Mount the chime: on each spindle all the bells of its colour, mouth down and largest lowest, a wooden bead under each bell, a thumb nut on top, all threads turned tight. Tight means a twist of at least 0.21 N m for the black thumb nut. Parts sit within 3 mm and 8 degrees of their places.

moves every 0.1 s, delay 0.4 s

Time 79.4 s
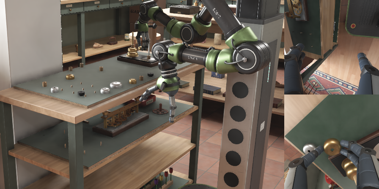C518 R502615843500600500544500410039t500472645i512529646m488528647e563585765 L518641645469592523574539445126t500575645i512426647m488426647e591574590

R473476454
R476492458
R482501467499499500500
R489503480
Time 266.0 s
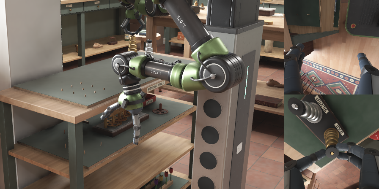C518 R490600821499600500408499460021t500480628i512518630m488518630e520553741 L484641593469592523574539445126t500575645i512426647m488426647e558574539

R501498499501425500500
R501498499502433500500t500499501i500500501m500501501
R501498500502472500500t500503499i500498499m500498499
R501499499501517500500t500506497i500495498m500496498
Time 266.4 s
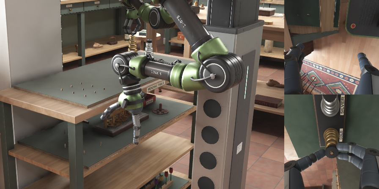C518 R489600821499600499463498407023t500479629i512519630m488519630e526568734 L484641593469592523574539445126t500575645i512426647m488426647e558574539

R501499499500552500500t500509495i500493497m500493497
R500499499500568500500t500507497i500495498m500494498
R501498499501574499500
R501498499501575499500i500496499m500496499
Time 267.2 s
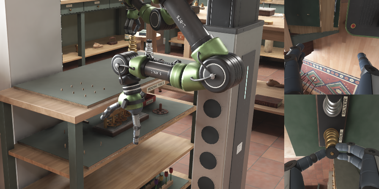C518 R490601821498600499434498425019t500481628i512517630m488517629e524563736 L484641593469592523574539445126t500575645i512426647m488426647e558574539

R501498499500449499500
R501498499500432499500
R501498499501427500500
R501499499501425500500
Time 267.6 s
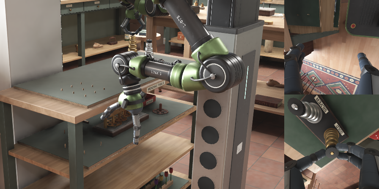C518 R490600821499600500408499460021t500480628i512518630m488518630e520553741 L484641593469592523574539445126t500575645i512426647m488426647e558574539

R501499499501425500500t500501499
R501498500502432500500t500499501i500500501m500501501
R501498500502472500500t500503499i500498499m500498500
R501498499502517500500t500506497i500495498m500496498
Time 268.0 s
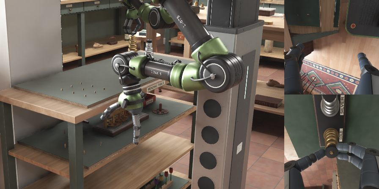C518 R489600821499600499463498407022t500479628i512518630m488518630e526568734 L484641593469592523574539445126t500575645i512426647m488426647e558574539

R501499499501552500500t500507497m500495498
R501499499500568500500t500504499i500497499m500497499
R501498499500574499500i500497499m500496499
R501498499501576499500t500504498
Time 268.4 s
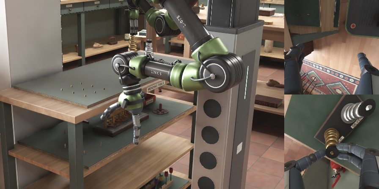C518 R490600821500600499505499400021t500480628i512518630m488518630e530572732 L485641593469592523574539445126t500575645i512426647m488426647e558574539

R501498499501576498500t500505498i500496499
R501498499501572498500
R502497499500552498500t500504499i500497499m500497499
R502498498500529498500t500503499
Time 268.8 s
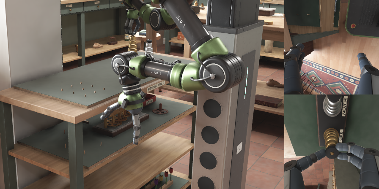C518 R490601820499600499434498425019t500480628i512517630m488517630e524563736 L484641593469592523574539445126t500575645i512426647m488426647e558574539

R502498498500512499500i500498499m500498499
Rt500502499
Ri500498500m500499500
Rt500502500i500498500
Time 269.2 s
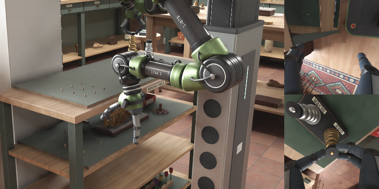C518 R490600821500600500402500480019t500480628i512517630m488517630e519547744 L484641593469592523574539445126t500575645i512426647m488426647e558574539

R501499499500487500500t500501500i500499500m500499500
R501499500500465500500t500500499i500500499m500499500
R501499500500444500500t500499499i500501499m500501499
R501499499500431500500
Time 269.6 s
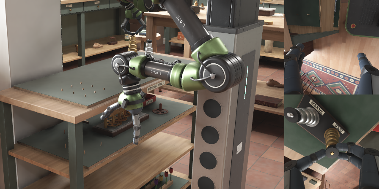C518 R490600820500600500401500483020t500480629i512518631m488518630e519546744 L484641593469592523574539445126t500575645i512426647m488426647e558574539

R501499499501427500500
R501499499501425500500
R501498499501425500500
R501498499501425500500
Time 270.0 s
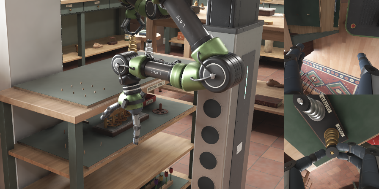C518 R490600821499600499422499438023t500479628i512519630m488518630e522559738 L484641593469592523574539445126t500575645i512426647m488426647e558574539

R501498499502450500500i500499500
R501499500502495500500t500504499i500497499m500497500
R501499499501537500500t500507497i500495498m500495498
R501499499500562500500t500503499i500498499m500497499
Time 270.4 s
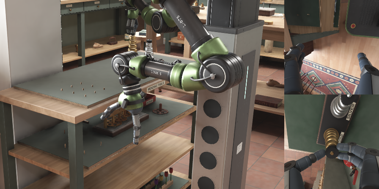C518 R490600820500600498494498400023t500479628i512519630m488519630e529571732 L484641593469592523574539445126t500575645i512426647m488426647e558574539

R501498499501572500500t500503499i500498500m500496499
R502498499501575499500t500504499m500496499
R502498499501576498500t500505498i500497499m500495498
R502498499500576498500
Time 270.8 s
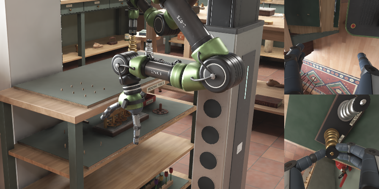C518 R490601821499600499480499402020t500480628i512517629m488518630e528570733 L484641593469592523574539445126t500575645i512426647m488426647e558575539

R502498499501551498500t500502499i500498499m500497499
R502498500501506498500t500499500i500500501m500500501
R501499500500464499500i500501500m500501500
R501499500500438500500
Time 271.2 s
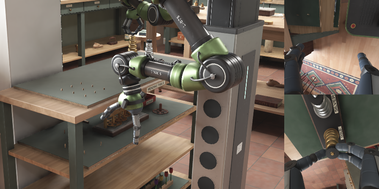C518 R490601820498600499414498450020t500481628i512517630m488518630e521556740 L484641593469592523574539445126t500575645i512426647m488426647e558574539

R501499499500428500500
R501498499501425500500
R501498499501425500500
R500498499502425500500
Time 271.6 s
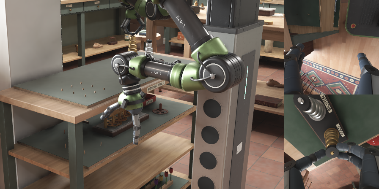C518 R490601821499600499422499438022t500479628i512518630m488519630e522559738 L484641593469592523574539445126t500575645i512426647m488426647e558574539

R500498500502450500500
R501498500502495500500t500504499i500497499m500497499
R501499499501537500500t500507497i500494498m500494498
R501499498500562500500t500507497
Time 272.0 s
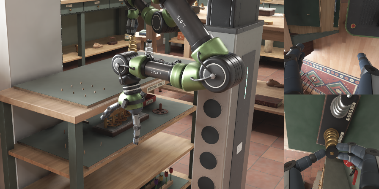C518 R490600820500600498494498400023t500479628i512518630m488519630e530571732 L484641593469592523574539445126t500575645i512426647m488426647e558574539

R501498499501572500500t500507497i500495498m500494498
R502498499501575499500i500496499
R502498499501576498500t500505498m500496499
R502498499500576498500t500504499i500497499
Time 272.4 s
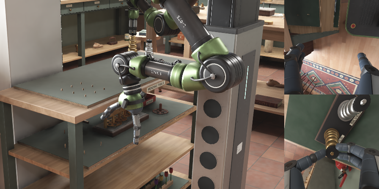C518 R490601821499600499480499402019t500481628i512516629m488518629e528570733 L484641593469592523574539445126t500575645i512426647m488426647e558575539

R502498499501551498500t500502499i500498499m500498499
R502498500501506499500t500500499i500499500m500499500
R502499500500463499500t500499500i500501500m500501500
R501499500500438500500
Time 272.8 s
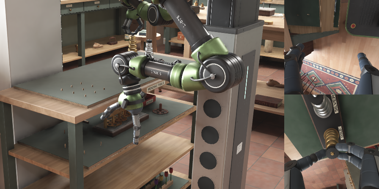C518 R490601820498600499414498450019t500481628i512517630m488518630e521556740 L484641593469592523574539445126t500575645i512426647m488426647e558574539

R501499499500428499500
R501499499501426499500
R500498499501425500500
R500498499501425500500t500501499
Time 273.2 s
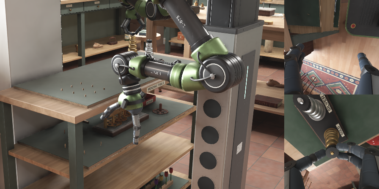C518 R490600821499600499422499438022t500480628i512519630m488519630e522559738 L484641593469592523574539445126t500575645i512426647m488426647e558574539

R500498500502450500500t500501500m500499500
R501498500502495500500t500504499i500497499m500497499
R501498499501537500500t500507497i500494498m500494498
R501499498500562500500t500507496
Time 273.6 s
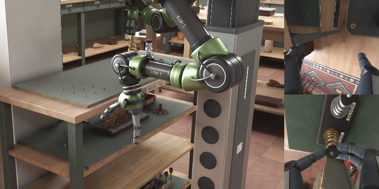C518 R490601820500600498494498400023t500479628i512518630m488519630e529571732 L484641593469592523574539445126t500575645i512426647m488426647e558574539

R501498499501571500500t500507497i500495498m500494498
R502498499501575499500t500506498i500496499m500495498
R502498499501576499500t500504499i500497499m500496499
R502498499501576498500t500503499m500497499
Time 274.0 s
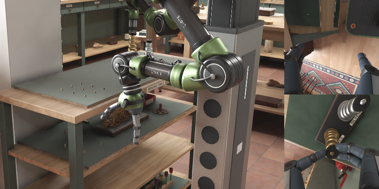C518 R490601821500600499480499402019t500481628i512516630m488518630e528570733 L484641593469592523574539445126t500575645i512426647m488426647e558575539

R503498499501551498500t500502499i500498499m500498499
R502498499501506498500t500500499i500499500m500499500
R502499500500464499500t500499500i500501500m500501500
R501499500500438500500
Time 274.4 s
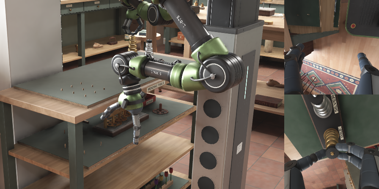C518 R490601820498600499414498450019t500481628i512517630m488518630e521556740 L484641593469592523574539445126t500575645i512426647m488426647e558574539

R501499499500428500500
R501499499501426500500
R500498499501425500500
R500498499502425500500
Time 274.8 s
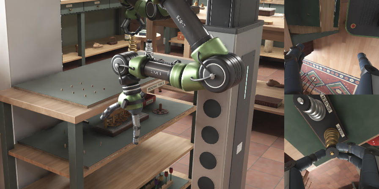C518 R490601821499600499422499438022t500480628i512519630m488519630e522559738 L484641593469592523574539445126t500575645i512426647m488426647e558574539

R500498500502437500500m500500499
R500498500502460500500t500501499
hold
Rt500501499
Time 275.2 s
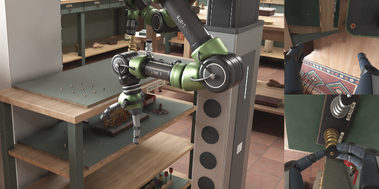C518 R490601820500600498494498400023t500479628i512518630m488519630e529571732 L484641593469592523574539445126t500575645i512426647m488426647e558574539

Ri500499499
hold
R501499499500504500500t500500501i500499500m500500501
R501499498500523500500t500503500i500496499m500498500
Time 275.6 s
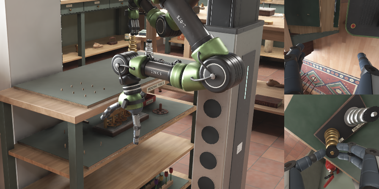C518 R489600821500600500529500404023t500479628i512519630m488519630e532573732 L484641593469592523574539445126t500575645i512426647m488426647e558574539

R502499498500546500500t500506498i500494498m500495499
R502499498500563500500t500507496i500494497m500494497
R501499499501572500500t500507497i500495498m500495498
R501498499501575499500t500505498i500497499m500497499
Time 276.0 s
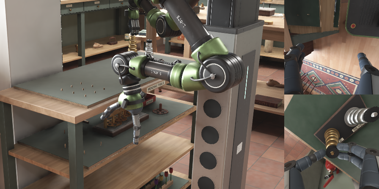C518 R490600821500600500522500403022t500480628i512519630m488519630e532573732 L484641593469592523574539445126t500575645i512426647m488426647e558574539

R502498499501576499500
R502498499501575499500
R502498499501568498500t500503499i500498499
R502498500501528498500t500501500i500499500m500499500
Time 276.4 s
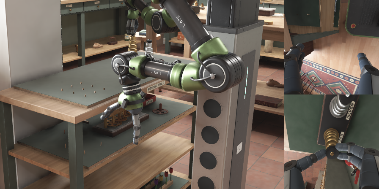C518 R490601820499600499451498413019t500481628i512517630m488518629e526566734 L484641593469592523574539445126t500575645i512426647m488426647e558574539

R502498500501483499500t500499500i500501500m500501500
R501499500500448500500
R501499499500432500500
R501499499501426500500
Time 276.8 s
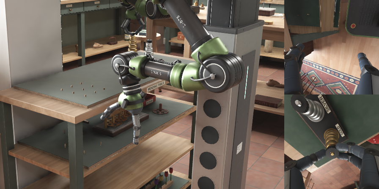C518 R490601820500600500406500467020t500481628i512518630m488518630e520552742 L484641593469592523574539445126t500575645i512426647m488426647e558574539

R500498499501425500500
R500498500502425500500
R499498500502433500500t500499501
R500498500502472500500t500503499i500498499m500498499
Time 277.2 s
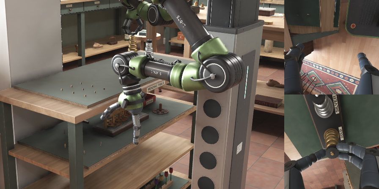C518 R490601820499600498444498417022t500479628i512519630m488519630e525565735 L485641593469592523574539445126t500575645i512426647m488426647e558574539

R501498499501517500500t500506497i500495498m500495498
R501498499500552500500t500508496i500494498m500494498
R501498499500568500500
R501498499501573500500m500495498
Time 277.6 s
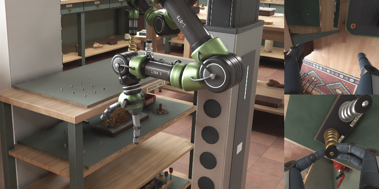C518 R490601821500600499512499401022t500479629i512518630m488519630e531572732 L485641593469592523574539445126t500575645i512426647m488426647e558574539

R502498499502575499500t500506498
R502498499501576498500t500505499m500496499
R503497499501569498500t500503499i500497499m500497499
R502497499501529498500t500501500i500499500m500499500
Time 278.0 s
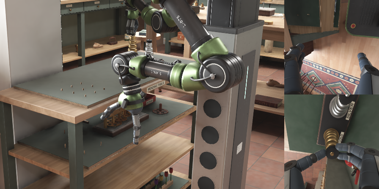C518 R490601820499600498451498413019t500481627i512517630m488518629e526566735 L484641593469592523574539445126t500575645i512426647m488426647e558574539

R502498500501484499500t500499500i500501500m500501500
R501498500500449499500t500499499
R501499499500433499500
R501499499500427499500
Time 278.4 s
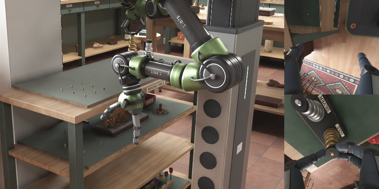C518 R490601820499600500406499466020t500481628i512517630m488518630e520552742 L484641593469592523574539445126t500575645i512426647m488426647e558574539

R501499499501425500500
R500498499501425500500
R500498500502433500500t500499501
R500498500502472500500t500502500i500498499m500498499
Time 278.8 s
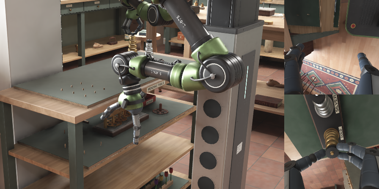C518 R490601821499600499444499417022t500479628i512519630m488519630e525565735 L484641593469592523574539445126t500575645i512426647m488426647e558574539

R501498499501517500500t500506498i500495498m500495498
R502499499500552500500
R502499499500568500500
R502498499501573500500i500497499
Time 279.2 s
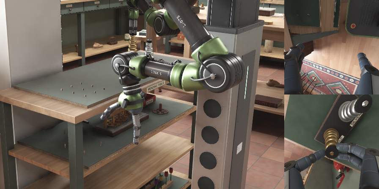C518 R490601821500600499512499401023t500479628i512518630m488519630e531572732 L485641593469592523574539445126t500575645i512426647m488426647e558574539

R502498499501575499500t500505498m500495499
R502498499501575498500i500496499
R502498499501568498500t500504498i500497499m500496499
R502498500501529498500t500501499i500499499m500498499
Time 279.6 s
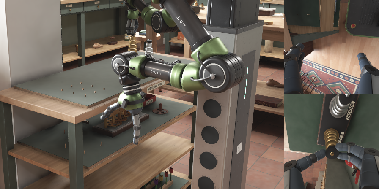C518 R490601820499600498451498413020t500480628i512516629m488518630e526566735 L484641593469592523574539445126t500575645i512426647m488426647e558574539

R501498500501483499500t500499500i500501500m500501500
R501498500500448500500
R501498499500432500500
R501499499501427500500
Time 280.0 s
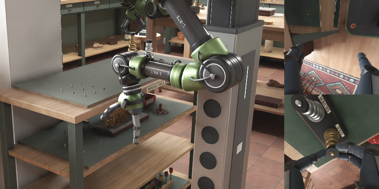C518 R490601820500600500406499467020t500481628i512517630m488518630e520552742 L484641593469592523574539445126t500575645i512426647m488426647e558574539

R500499499502425500500
R500499500502425500500
R500498500502432500500t500498501i500501500
R500498500501472500500t500502500i500498500m500498500
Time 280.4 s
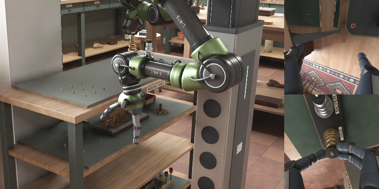C518 R490601820500600498444498417022t500479628i512518630m488519630e525565735 L485641593469592523574539445126t500575645i512426647m488426647e558574539

R501498499501517500500t500506498i500496499m500495498
R501499499500552500500t500508496i500494497m500494497
R501498499501568500500t500504498i500497499m500496498
R501498499501574500500t500504498i500497499m500496499
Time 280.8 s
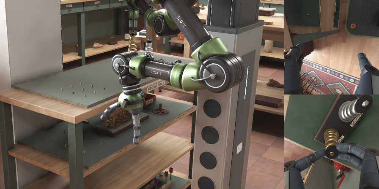C518 R490601821500600499512499401023t500479628i512518630m488519630e531572732 L485641593469592523574539445126t500575645i512426647m488426647e558574539

R502497499501575499500t500504499
R502498499501576499500t500505499i500496499m500495499
R503498499501572498500
R503497499501553498500
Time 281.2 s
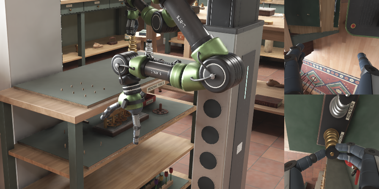C518 R490601820499600499451498413019t500481627i512516629m488518630e526566734 L484641593469592523574539445126t500575645i512426647m488426647e558575539

R503497499500530498500t500503499i500497499m500497499
R503498499t500502499i500498499
Rt500501500i500499500m500498499
hold
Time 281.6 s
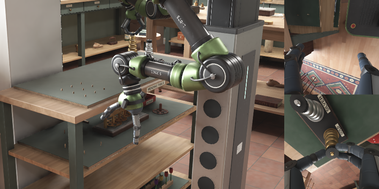C518 R490601820499600500404499472019t500481628i512517630m488518630e520550742 L484641593469592523574539445126t500575645i512426647m488426647e558574539

Rt500499500i500499500m500498499
R502499500500488500500t500500499i500499500m500499500
R501499500500465500500t500501500m500499500
R501499500500444500500t500499500i500501500m500501500
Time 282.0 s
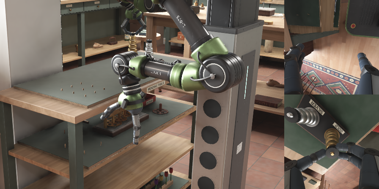C518 R490601820500600500401500483020t500480629i512517630m488519631e519547744 L484641593469592523574539445126t500575645i512426647m488426647e558574539

R501499499500431500500
R501499499501426500500
R501499499501425500500i500500499
R501498499502425500500
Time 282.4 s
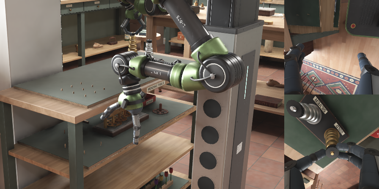C518 R490601821499600500411499455022t500480629i512519631m488519631e521555740 L484641593469592523574539445126t500575645i512426647m488426647e558574539

R500498500502425500500
R500498500502450500500t500502500i500498500m500498499
R501498500502495500500t500505498i500496499m500495498
R501499499501537500500t500508496i500493498m500493497
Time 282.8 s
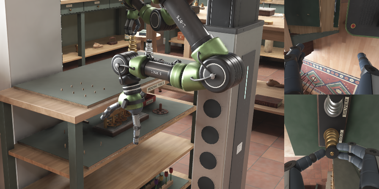C518 R490601821499600498473498404024t500479629i512519630m488520631e528569733 L484641593469592523574539445126t500575645i512426647m488426647e558574539

R501499499500562500500
R501498499500572500500t500506497
R501498499501575499500t500505499i500497499m500496499
R502498499501576498500t500503499i500498499
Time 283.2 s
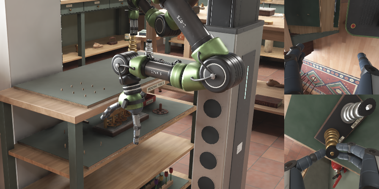C518 R490601821500600499498499400020t500481628i512517630m488518630e530572732 L485641593469592523574539445126t500575645i512426647m488426647e558575539

R502498499501576498500m500497499
R502498499501551498500t500501500i500499500m500498500
R502498500501506498500t500500499i500499500m500499500
R501498500500464499500t500499500i500501500m500501500
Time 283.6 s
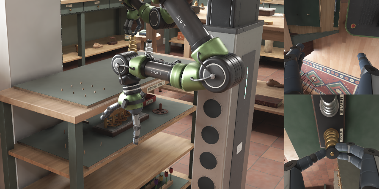C518 R490601820498600499426498432019t500481628i512516630m488518630e523561737 L484641593469592523574539445126t500575645i512426647m488426647e558574539

R501498500500438500500
R501498499500429500500
R501499499501426499500
R501499499501425500500i500499499
